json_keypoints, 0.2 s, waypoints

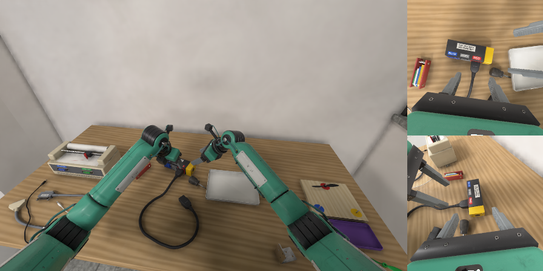R 745 71 925, 25 68 -69, 94 -35 0, 80. L 698 179 922, 35 -13 -93, -35 -94 0, 66. Camera 144 7 1477, 81 5 -58, 7 -100 0
{"right": {"points": [714.7, -9.6, 1008.2, 698.1, 89.0, 924.9, 792.1, 54.0, 925.2]}, "left": {"points": [655.4, 195.1, 1033.4, 682.5, 139.1, 922.1, 713.0, 219.5, 922.3]}}

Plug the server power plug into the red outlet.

{"done": true}
